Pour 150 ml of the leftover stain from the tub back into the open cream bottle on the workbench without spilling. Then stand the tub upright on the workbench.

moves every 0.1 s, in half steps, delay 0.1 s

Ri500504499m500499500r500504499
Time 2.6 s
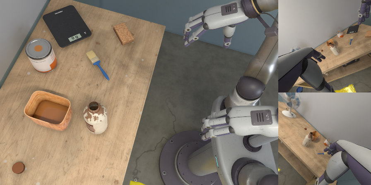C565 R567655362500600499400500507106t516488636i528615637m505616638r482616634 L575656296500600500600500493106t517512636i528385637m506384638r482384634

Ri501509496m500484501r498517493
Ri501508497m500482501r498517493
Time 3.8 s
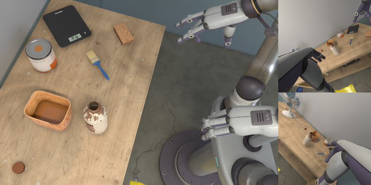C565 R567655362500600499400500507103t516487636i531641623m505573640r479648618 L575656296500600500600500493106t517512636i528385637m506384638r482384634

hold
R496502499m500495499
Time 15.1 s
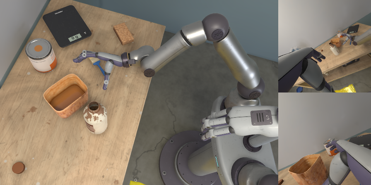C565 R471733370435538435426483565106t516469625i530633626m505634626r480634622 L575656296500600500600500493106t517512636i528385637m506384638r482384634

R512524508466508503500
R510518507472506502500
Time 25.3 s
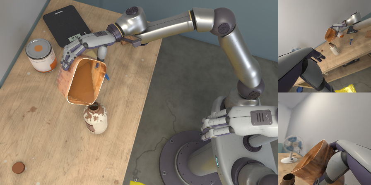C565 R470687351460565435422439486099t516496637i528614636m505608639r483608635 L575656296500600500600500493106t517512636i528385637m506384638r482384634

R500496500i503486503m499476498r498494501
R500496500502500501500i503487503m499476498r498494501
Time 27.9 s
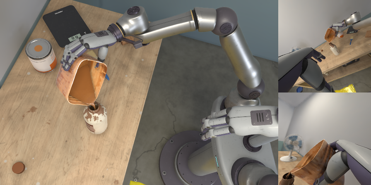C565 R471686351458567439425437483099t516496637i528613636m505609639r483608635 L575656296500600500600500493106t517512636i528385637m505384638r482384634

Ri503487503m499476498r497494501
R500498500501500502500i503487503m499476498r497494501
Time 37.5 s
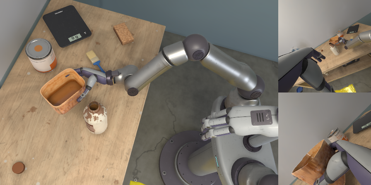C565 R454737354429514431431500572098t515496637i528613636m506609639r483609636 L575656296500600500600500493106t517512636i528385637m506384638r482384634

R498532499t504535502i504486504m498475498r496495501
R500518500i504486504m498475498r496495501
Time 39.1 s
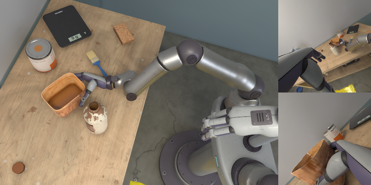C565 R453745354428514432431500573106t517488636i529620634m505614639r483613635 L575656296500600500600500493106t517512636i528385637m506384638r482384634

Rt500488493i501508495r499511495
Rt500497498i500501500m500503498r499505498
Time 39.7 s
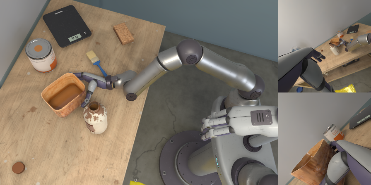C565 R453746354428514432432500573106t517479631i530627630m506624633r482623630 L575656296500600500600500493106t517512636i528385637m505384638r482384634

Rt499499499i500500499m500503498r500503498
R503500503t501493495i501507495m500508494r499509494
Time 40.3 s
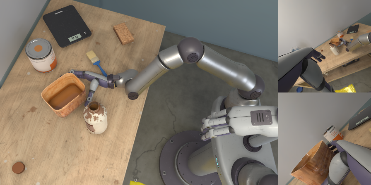C565 R456745356428514432432501573106t517470626i530632626m505633627r481632624 L575656296500600500600500493106t517512636i528385637m506384638r482384634

R560460559
R555452555
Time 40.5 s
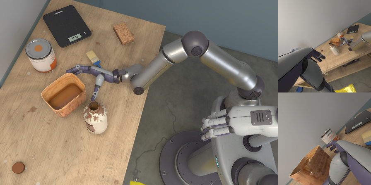C565 R462743362428514432432500573106t516470626i530632625m505634626r481633622 L575656296500600500600500493106t517512636i528385637m506384638r482384634

R544448544
R531458530
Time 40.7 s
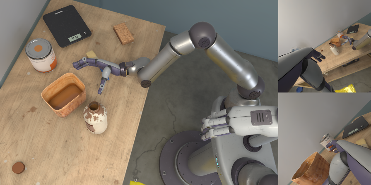C565 R468737369428514432432500573106t517469625i530632625m506634626r481633622 L575656296500600500600500493106t517512636i528385637m505384638r482384634

R516474515
R505488506
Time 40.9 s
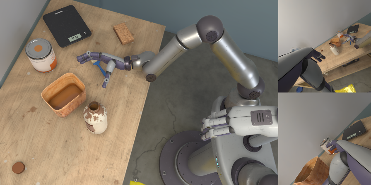C565 R472732372428514432432500573106t517469625i530632625m506634626r481633622 L575656296500600500600500493106t517512636i528385637m505384638r482384634

R501496502
hold
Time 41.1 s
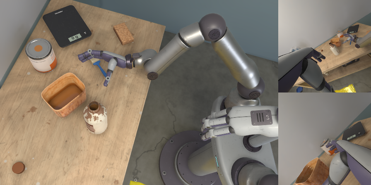C565 R473731373428514432432501573106t517469625i530632625m505634626r481633622 L575656296500600500600500493106t517512636i528385637m505384638r482384634

hold
hold
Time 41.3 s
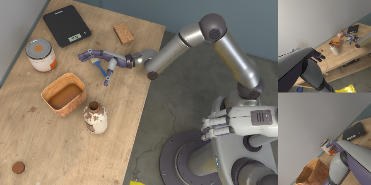C565 R473731373428514432432500573106t517469625i530632625m505634626r481633622 L575656296500600500600500493106t517512636i528385637m505384638r482384634

hold
hold
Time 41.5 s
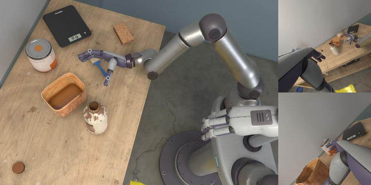C565 R473731373428514432432500573106t517469625i530632625m506634626r481633622 L575656296500600500600500493106t517512636i528385637m505384638r482384634

hold
hold
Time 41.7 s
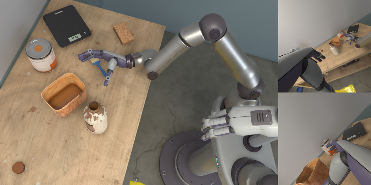C565 R473731373428514432432500573106t517469625i530632625m505634626r481633622 L575656296500600500600500493106t517512636i528385637m506384638r482384634

hold
hold
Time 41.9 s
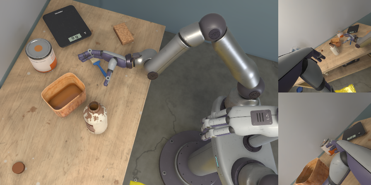C565 R473731373428514432432500573106t517469625i530632625m506634626r481633622 L575656296500600500600500493106t517512636i528385637m505384638r482384634

hold
hold
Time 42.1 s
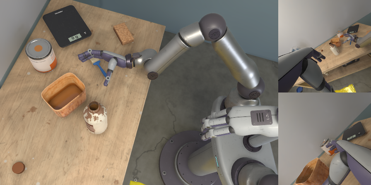C565 R473731373428514432432500573106t517469625i530632625m505634626r481633622 L575656296500600500600500493106t517512636i528385637m505384638r482384634

hold
hold
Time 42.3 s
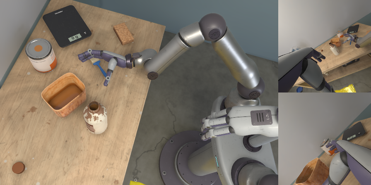C565 R473731373428514432432500573106t517469625i530632625m505634626r481633622 L575656296500600500600500493106t517512636i528385637m505384638r482384634

hold
hold
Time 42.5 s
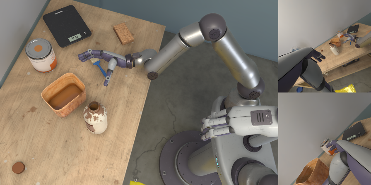C565 R473731373428514432432500573106t517469625i530632625m506634626r481633622 L575656296500600500600500493106t517512636i528385637m505384638r482384634

done
